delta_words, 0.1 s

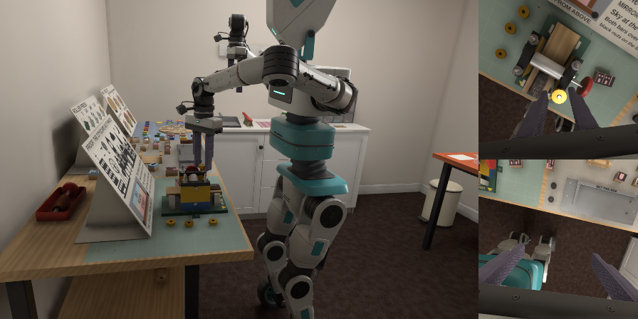R -14 130 1394, 0 100 0, -29 0 96, 128. L -105 357 1020, 0 100 0, -78 0 63, 40. Base. Camera 1327, 2 31 95, 100 -5 0

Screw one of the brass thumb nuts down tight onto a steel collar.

R right 0 L ccw 16 close 40 B500500500
